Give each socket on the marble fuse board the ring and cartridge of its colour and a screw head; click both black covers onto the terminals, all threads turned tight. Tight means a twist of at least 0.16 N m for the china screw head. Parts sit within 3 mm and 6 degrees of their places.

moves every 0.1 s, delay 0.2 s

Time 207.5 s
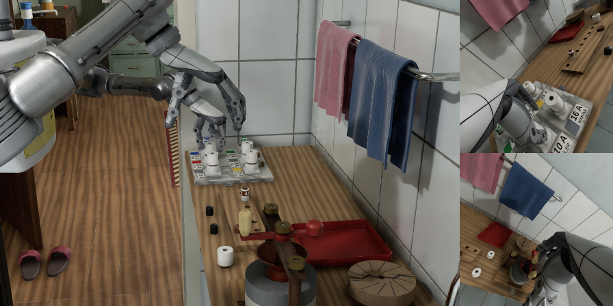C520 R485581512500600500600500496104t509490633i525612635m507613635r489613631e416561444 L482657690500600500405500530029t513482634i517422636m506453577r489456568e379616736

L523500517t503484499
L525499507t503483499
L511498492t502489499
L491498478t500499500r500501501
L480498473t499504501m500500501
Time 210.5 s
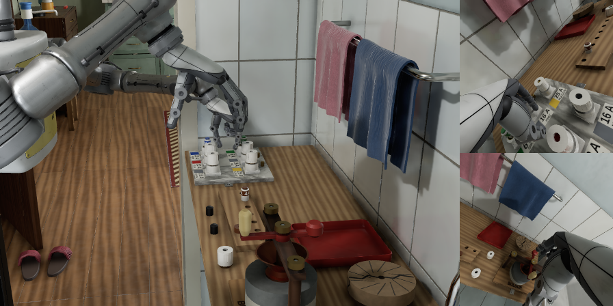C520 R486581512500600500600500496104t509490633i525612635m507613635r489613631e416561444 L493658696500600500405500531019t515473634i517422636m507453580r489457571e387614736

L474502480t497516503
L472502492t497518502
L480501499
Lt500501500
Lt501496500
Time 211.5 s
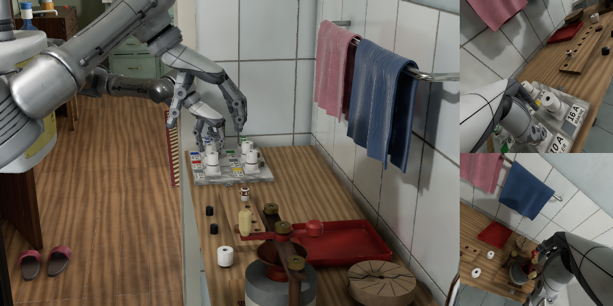C520 R485581511500600500600500496104t509490633i525612635m507613635r489613631e416561444 L481658687500600500405500531023t514477635i517422636m507453580r489457571e379616736

L495501522t501497500i500506500
L495502520i500506500
Li500506500
Lt501493499i500505499
L498499500501503500500t502483496i502515495m500500498r500499498
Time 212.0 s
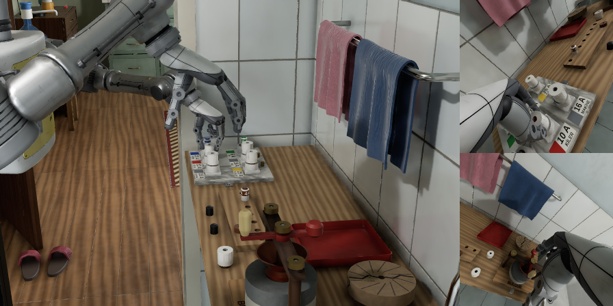C520 R485581511500600500600500496104t509490633i525612635m507613635r489613631e416561444 L481659695500600500404500530019t514476635i517429636m507453580r489457571e376613737

L497499500501519500500t503474493i504524491m500500496r500500497e505482506
L498499500500539500500t503471491i504528489r500500497e516465510
L499498500499533500500t503473492i505529489m500500497r500500497
L499498499499514500500t502474492i505529489m500500497r500500497
Lt502475492m500500497r500500497
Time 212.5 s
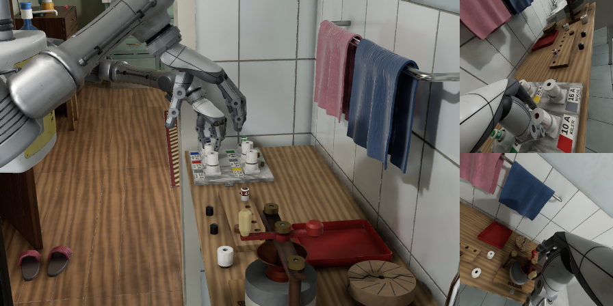C520 R485581512500600500600500496104t509490633i525612635m507613635r489613631e416561444 L481659696500600501421500561015t515472634i516429636m507453576r489457568e378605740

Lt502475492m500500497r500499497
L497498498500502500500t502475492m500500497r500499497
L497499498500516500500t502475492m500500497r500499497
L497499498500532501500t502475492m500500497
L497498497500527501500t502476492m500499497r500499498
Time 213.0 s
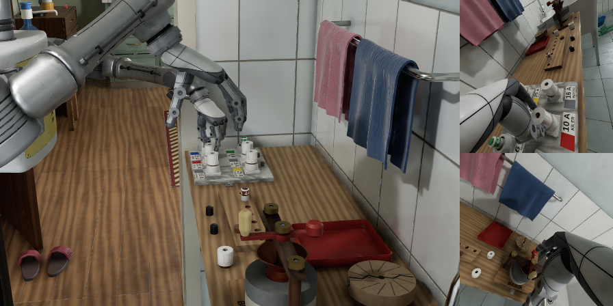C520 R485581512500600500600500496104t509490633i525612635m507613635r489613631e416561444 L481659696500600500427500568014t515472634i516429636m507453571r489455563e380602741

L496498496499513501500t501477493
Lt501478493r500498499
Lt501478493
Lt500482495i504525491
Lt500492498i502511497r500501500
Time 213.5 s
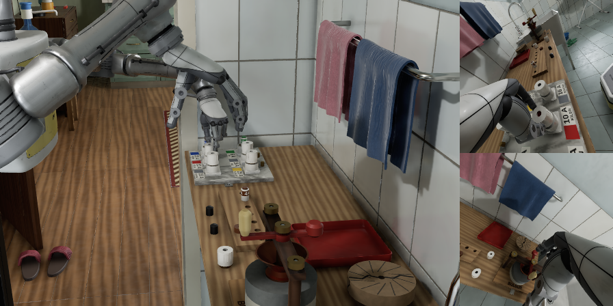C520 R485581512500600500600500496104t509490633i525612635m507613635r489613631e415561444 L482659697500600500450500586013t515469634i516429636m507452568r489453560e387601740

L494497495t500501500i500499500
L494497495
L495498496500501500500
L497499498t500498500i500501500
Lt500499499i500499499
Lt499503499i500495499m500500502r500501502
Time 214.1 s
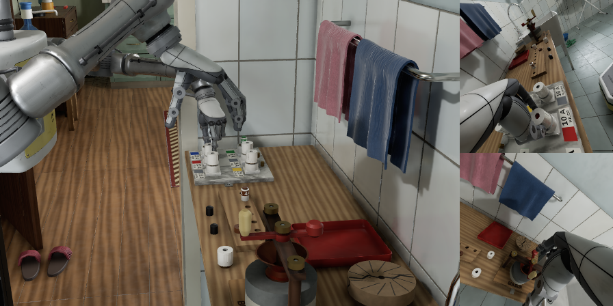C520 R485581512500600500600500496104t509490633i525612635m507613635r489613631e415561444 L480659696500600500450500587018t515474634i516426636m507452568r489454560e386600740

L499499499t499507499i501492499m500501505r500501506
Lt499507500i501495500m500500506r500501506
Lt499503501i500499500m500500507r500501506
L499492500t500503501i500498500m500500506r500501505
L499483499t500503500i500496500m500501505r500501504
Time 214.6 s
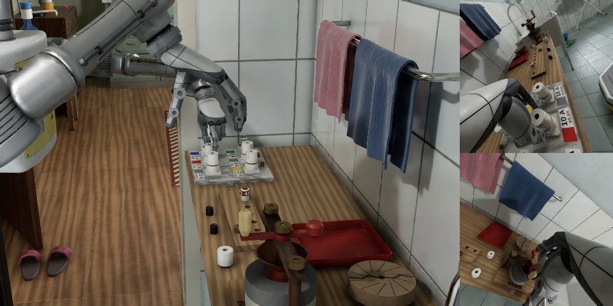C520 R485581512500600500600500496104t509490633i525612635m507613635r489613631e416561444 L480659695500600500451500587028t514480633i516419635m507452573r489455565e386601740

L499480495t500501500i500497500
L500482489r500500501
L501487476
L503492462
L504495453
